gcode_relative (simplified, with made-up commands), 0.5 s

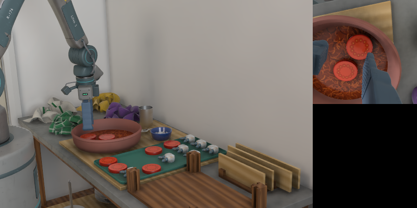R 396 268 90, 2 6 -100, 28 96 6, 61. Base. Camera 49 -1374 622, 33 90 -28, 93 -36 -4

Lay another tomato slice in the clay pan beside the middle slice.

G91 G1 X-6.5 Y-112.1 Z5.8 A-0.5 B0.1 C34.2 S63.7
